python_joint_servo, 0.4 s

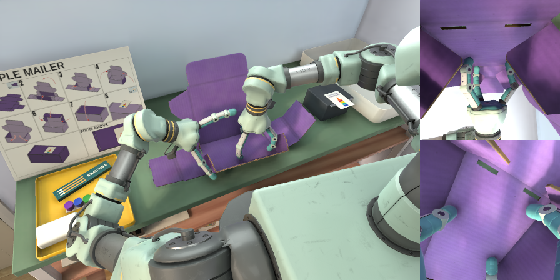R joints 90 19 -103 96 -118 92 45, 486 -51 16, 0 0 -100, -100 -8 0, 100, tips 0 -57 146, 52 30 145, -48 31 145. L joints 37 34 -32 105 -113 85 50, 486 63 71, 8 -86 -51, 86 32 -41, 142, tips 0 109 127, 99 -52 127, -93 -54 130. Torso joints 316. Base. Camera -54 230 665, 66 -18 -73, -26 -97 0
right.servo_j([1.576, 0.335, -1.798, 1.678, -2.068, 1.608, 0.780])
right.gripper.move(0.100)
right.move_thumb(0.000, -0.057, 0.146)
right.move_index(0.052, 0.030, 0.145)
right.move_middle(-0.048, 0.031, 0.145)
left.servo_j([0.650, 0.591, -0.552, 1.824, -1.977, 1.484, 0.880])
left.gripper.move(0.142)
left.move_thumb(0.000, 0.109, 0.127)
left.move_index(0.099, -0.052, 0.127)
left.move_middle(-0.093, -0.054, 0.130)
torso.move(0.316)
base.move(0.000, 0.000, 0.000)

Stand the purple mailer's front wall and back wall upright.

right.servo_j([1.550, 0.337, -1.809, 1.675, -2.087, 1.585, 0.791])
right.gripper.move(0.085)
right.move_thumb(0.000, -0.056, 0.146)
right.move_index(0.047, 0.027, 0.147)
right.move_middle(-0.046, 0.027, 0.146)
left.servo_j([0.666, 0.579, -0.552, 1.818, -1.980, 1.492, 0.925])
left.move_index(0.095, -0.056, 0.129)
left.move_middle(-0.075, -0.043, 0.144)
